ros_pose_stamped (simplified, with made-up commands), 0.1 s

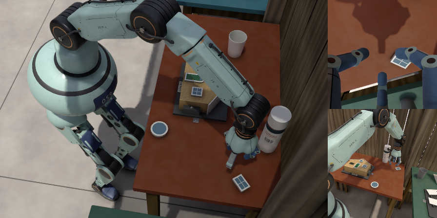R 591 -53 889, -1 1 -100, 84 -54 -1, 50, tips 0 -33 146, 29 16 147, -29 16 147. Base. Camera 671 -666 1968, -28 50 -82, 87 49 0
pose: {position: {x: 0.5910, y: -0.0529, z: 0.8886}, orientation: {x: -0.878, y: -0.478, z: 0.004, w: 0.005}}
gripper: {position: 0.0501}
thumb: {thumb_x: 0.0000, thumb_y: -0.0333, thumb_z: 0.1464}
index: {index_x: 0.0286, index_y: 0.0163, index_z: 0.1465}
middle: {middle_x: -0.0286, middle_y: 0.0164, middle_z: 0.1466}
base: {forward: 0.0000, left: 0.0000, turn_left: 0.000}

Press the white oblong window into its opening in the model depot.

pose: {position: {x: 0.6217, y: -0.0804, z: 0.8696}, orientation: {x: -0.874, y: -0.486, z: 0.000, w: 0.001}}
gripper: {position: 0.0505}
thumb: {thumb_x: 0.0000, thumb_y: -0.0340, thumb_z: 0.1465}
index: {index_x: 0.0287, index_y: 0.0161, index_z: 0.1459}
middle: {middle_x: -0.0292, middle_y: 0.0163, middle_z: 0.1459}
base: {forward: -0.0001, left: 0.0001, turn_left: 0.000}
